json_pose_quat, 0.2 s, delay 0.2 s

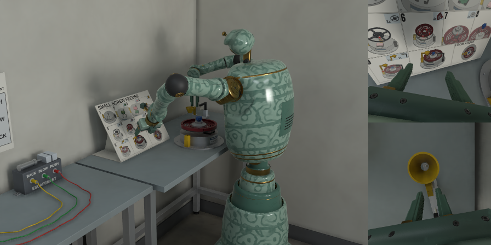R 564 -295 116, -1 -1 -100, 100 1 -1, 26. L 477 340 124, 65 -33 -68, -45 -89 -1, 70. Base. Camera -764 1918 784, 51 -81 -29, -84 -54 0
{"right": {"position": [0.564, -0.295, 0.116], "rotation": [0.000, 0.704, 0.710, -0.005], "gripper": 0.026}, "left": {"position": [0.477, 0.340, 0.124], "rotation": [0.089, 0.892, -0.215, 0.388], "gripper": 0.070}, "base": [0.000, 0.000, 0.000]}

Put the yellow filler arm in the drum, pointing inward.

{"right": {"position": [0.565, -0.295, 0.087], "rotation": [0.004, 0.702, 0.712, -0.006]}, "left": {"position": [0.478, 0.339, 0.124], "rotation": [0.090, 0.892, -0.215, 0.388]}}
